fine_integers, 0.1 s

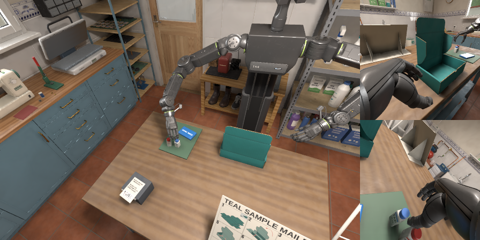R 534 -444 971, 15 9 -98, 84 52 18, 48, tips 12 9 105, 18 69 105, 3 70 105, -10 70 102, -23 71 92. L 381 195 1005, -19 -65 -74, -91 40 -12, 48, tips 13 -9 104, 18 -70 106, 3 -70 105, -10 -70 102, -23 -72 92. Base. Camera 1181 -107 1832, -64 -29 -71, -33 94 -9
53395,-44351,97068,14858,26557,2311,4769,1229,910,10471,1793,6923,10533,346,6955,10503,-1023,6955,10198,-2298,7140,9197,38102,19491,100465,13164,-21376,6576,4812,1293,-896,10440,1767,-6969,10557,335,-6967,10502,-1047,-7028,10210,-2314,-7206,9190,0,0,0

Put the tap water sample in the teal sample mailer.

53471,-43879,93188,14862,26565,2314,4359,1229,1010,10471,1793,6823,10533,346,6855,10504,-1024,6783,10197,-2305,6997,9193,38135,19467,100451,13158,-21371,6591,4816,1269,-822,10438,1770,-6968,10559,302,-6963,10505,-1044,-7040,10211,-2301,-7133,9179,-1,14,4
